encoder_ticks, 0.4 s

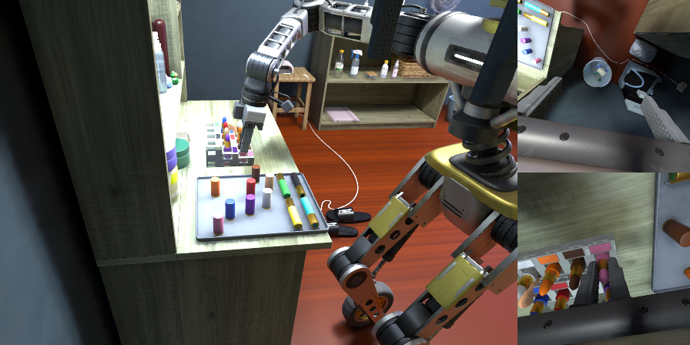R joints 97 63 -115 110 -102 67 -120, 438 -300 51, 17 -3 -98, 17 98 0, 15. L joints 134 37 -107 73 -60 110 -144, 460 241 407, 0 0 -100, 0 100 0, 110. Torso joints 333. Base. Camera 680 458 469, -30 -79 -53, -94 33 5
3156,2765,744,3300,885,2807,684,15,3571,2465,834,2873,1369,3303,412,110,333,0,0,2048

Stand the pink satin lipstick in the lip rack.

3155,2767,745,3301,885,2805,686,25,3571,2465,834,2873,1369,3303,412,110,333,0,0,2048
